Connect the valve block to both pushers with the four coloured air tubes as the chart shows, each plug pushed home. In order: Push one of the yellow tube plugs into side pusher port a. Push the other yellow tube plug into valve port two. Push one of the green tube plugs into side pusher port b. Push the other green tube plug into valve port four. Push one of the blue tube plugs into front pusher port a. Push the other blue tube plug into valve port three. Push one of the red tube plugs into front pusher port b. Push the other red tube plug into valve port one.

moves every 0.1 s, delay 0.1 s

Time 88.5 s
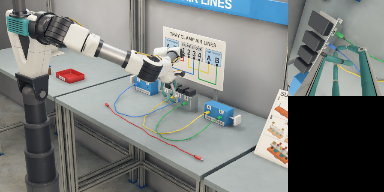C522 R541725803526593525432536436042t500553654i514506694m487505694e503644699

Ri502503504m497503504
Ri498501504m500502504
Ri498500503m502501503
Ri499500502
hold
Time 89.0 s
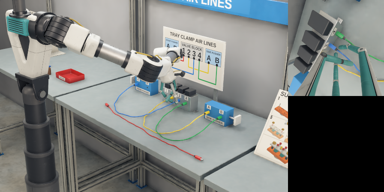C522 R541725803526593525432536436046t500553654i516509699m485509699e503644699

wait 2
R493491497
R485483494500498500500
R471474493501492500500
R458471493501486499500
R447473495501481499500
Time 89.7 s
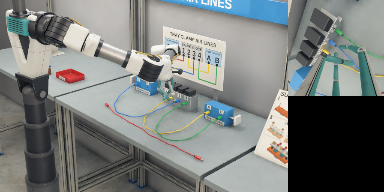C522 R534719802525593527437537432046t500553654i515509699m485509699e504642694

R440478498500477499500
R437483501500475500500
R437488503501474500500
R439491504501473500500
R440494505501473500500
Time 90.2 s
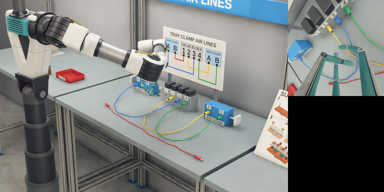C522 R511713802516592535462538416046t500553654i515509699m485509699e504640689

R442497505501473500500e500500498
R442499506501474501500
R443501507501474501500
R442503508501474501500
R442506509502473500500
